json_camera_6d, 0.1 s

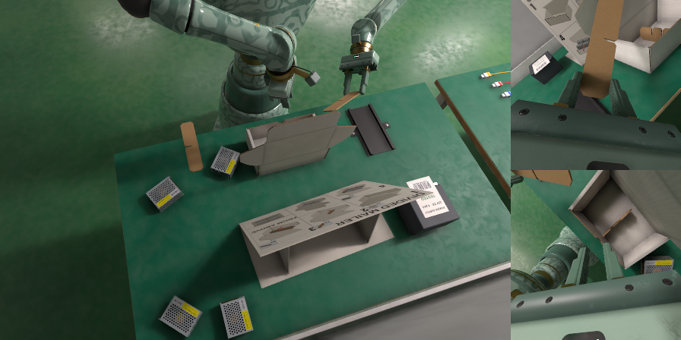R 89 -197 894, 21 35 91, -26 92 -29, 24. L 316 -252 1028, -20 97 -13, -73 -6 68, 43. Base. Camera 1737, 3 -43 -90
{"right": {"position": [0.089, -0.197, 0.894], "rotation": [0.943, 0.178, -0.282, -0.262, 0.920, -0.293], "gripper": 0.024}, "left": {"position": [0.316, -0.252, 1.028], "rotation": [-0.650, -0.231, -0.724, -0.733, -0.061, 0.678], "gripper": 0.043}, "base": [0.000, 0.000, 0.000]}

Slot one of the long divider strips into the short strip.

{"right": {"position": [0.089, -0.205, 0.882], "rotation": [0.976, 0.034, -0.213, -0.083, 0.971, -0.226], "gripper": 0.024}, "left": {"position": [0.279, -0.234, 1.001], "rotation": [-0.755, -0.409, -0.513, -0.549, -0.036, 0.835], "gripper": 0.037}, "base": [0.000, 0.000, 0.000]}
